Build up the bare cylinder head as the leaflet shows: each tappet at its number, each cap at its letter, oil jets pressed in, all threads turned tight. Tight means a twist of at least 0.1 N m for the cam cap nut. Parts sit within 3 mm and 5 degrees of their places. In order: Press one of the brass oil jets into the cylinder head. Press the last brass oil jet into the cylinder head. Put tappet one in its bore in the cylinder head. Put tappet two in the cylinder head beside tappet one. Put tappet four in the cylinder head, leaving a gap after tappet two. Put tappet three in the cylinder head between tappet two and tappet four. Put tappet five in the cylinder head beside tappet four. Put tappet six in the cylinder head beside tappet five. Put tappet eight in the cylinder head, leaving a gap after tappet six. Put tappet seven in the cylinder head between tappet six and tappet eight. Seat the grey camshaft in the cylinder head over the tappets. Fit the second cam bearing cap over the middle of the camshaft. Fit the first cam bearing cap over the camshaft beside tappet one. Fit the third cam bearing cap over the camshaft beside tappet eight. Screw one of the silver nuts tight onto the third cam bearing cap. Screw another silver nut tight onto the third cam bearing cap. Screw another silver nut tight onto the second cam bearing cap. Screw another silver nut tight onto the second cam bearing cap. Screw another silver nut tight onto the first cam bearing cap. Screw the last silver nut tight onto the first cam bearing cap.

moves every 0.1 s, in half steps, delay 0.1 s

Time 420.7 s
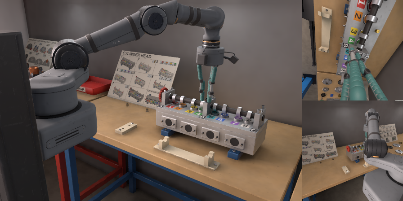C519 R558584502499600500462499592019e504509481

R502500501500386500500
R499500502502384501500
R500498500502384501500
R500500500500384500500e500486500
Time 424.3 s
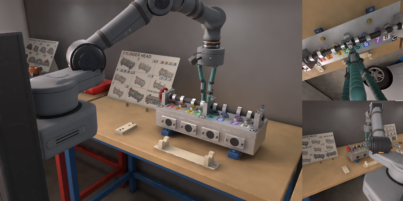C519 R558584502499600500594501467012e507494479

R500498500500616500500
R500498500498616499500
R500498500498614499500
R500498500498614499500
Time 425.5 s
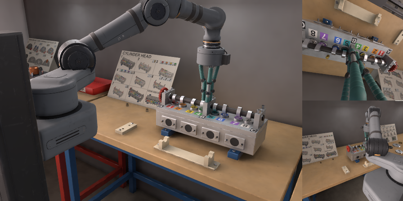C519 R558584502498600500407498463012e505502481

R498498499498556499500
R498498499498554499500
R500498500500542500500
R500500500500500500500
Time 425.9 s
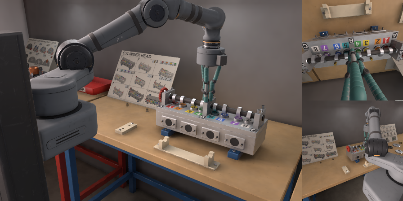C519 R558584502499600500400499504012e504503481

hold
hold
hold
hold
R500500500500500500510
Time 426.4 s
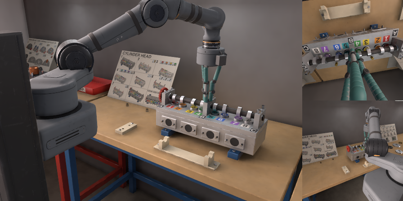C519 R558584502499600500400499504012e504503481

R500498500500500500506
hold
hold
hold
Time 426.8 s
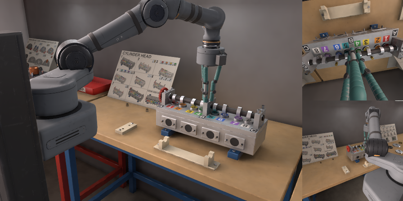C519 R558584502499600500400499504022e504503481

hold
R498498499
R498492499
R500484500500500500522
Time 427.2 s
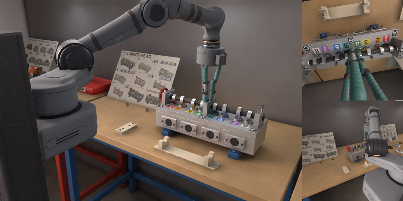C519 R558584502499600500400499504018e504503481

R491460516
R476432543
R458432574
R444460597
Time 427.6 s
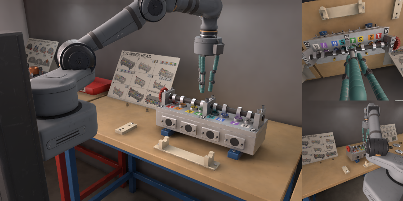C519 R555573508499600501400499504033e502498482

R435488613
R433506619498500499500
R433512619
R434514617500500500500
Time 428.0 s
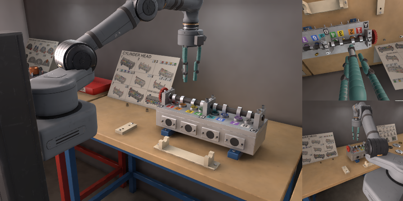C519 R541571532500600499400500504040e495499494

R446514601
R459510578
R477506546
R490502518
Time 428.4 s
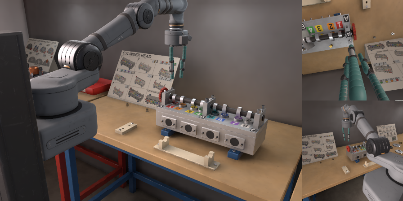C519 R529573551500600498400500504040e492506507

hold
hold
hold
hold
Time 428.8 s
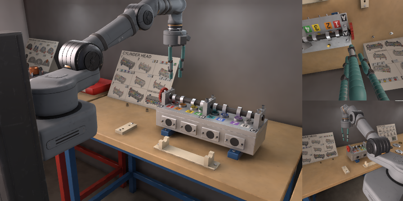C519 R529573552499600499400499504040e492507508

B500501500
B500509500
B500523500
B500538500
B500549501
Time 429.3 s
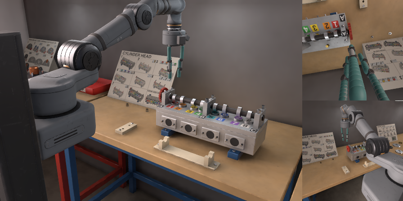C519 R526573554499600499400499504040e489507510

B500556501
B500557501
B500554500
B501545500
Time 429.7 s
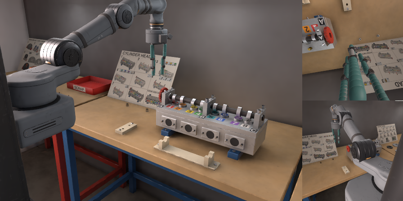C519 R506573569499600499400499504040e470507524

B501534500
B500519500
hold
hold
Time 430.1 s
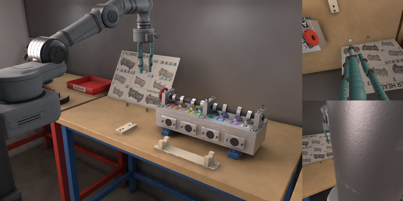C519 R493573578500600499400500504040e457507534

hold
hold
hold
hold
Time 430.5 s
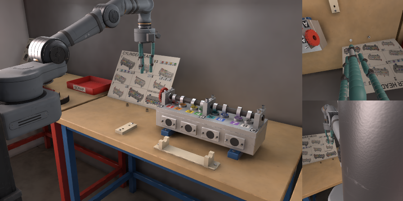C519 R495573577499600499400499504040e458507533

hold
hold
hold
hold
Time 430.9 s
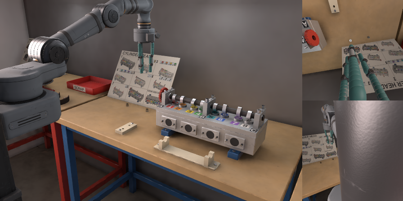C519 R494573578499600499400499504040e458507533

R501500498500484500500
R503502497500466500484
R503514497500450500500
R503526500500438500500
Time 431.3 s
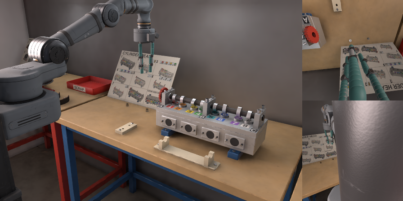C519 R494574577499600499400499492038e458506533

R503534503500432500500
R503538503500430500500
R503538503502430501500
R503538503502430501500
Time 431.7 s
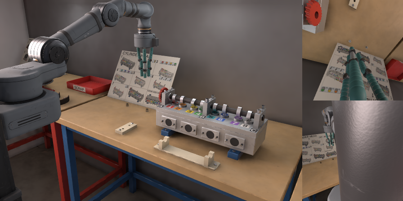C519 R495581577500600499416499445024e458506533

R505538504500430500500
R505540504500432500500
R503540503502432501500
R503540503502430501500
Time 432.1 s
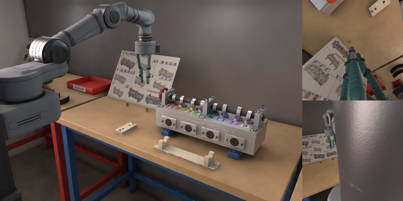C519 R495589578499600499455499411024e459508533

R503538503501430498500
R502540504501430498500
R502540504502432501500
R505538504502432501500
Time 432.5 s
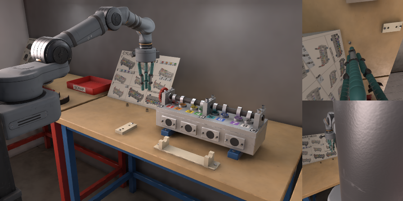C519 R496598579500600500507500400024e461510534

R505540504502430501500
R503540503500430500500
R502540504501432498500
R500540503501432498500
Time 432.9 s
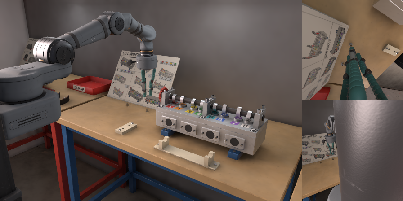C519 R497607579499600500556500417024e463515535

R502540501500432500500
R503540503500434500500
R503540503502448501500
R500534503502466501500
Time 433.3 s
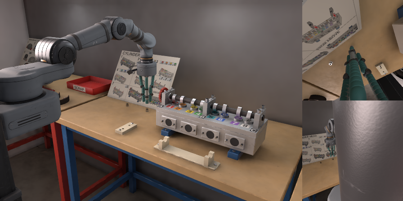C519 R497616580499600500589500455024e465520535

R502520501501484498500
hold
hold
hold
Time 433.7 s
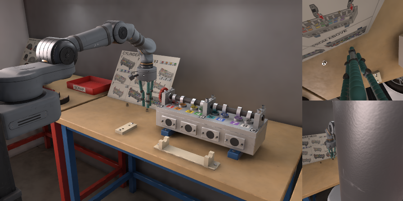C519 R497621580499600500595501470024e466523536

R500512500502498501500
R500524500
R500526500500498500500
R500522503500498500483
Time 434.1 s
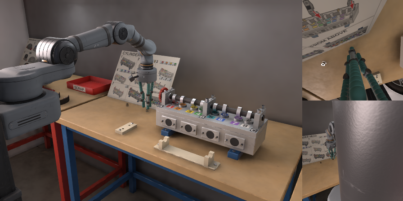C519 R497623580499600501596501471024e466525536

R500514503
R500506500500502500500
hold
R500500500500502500500
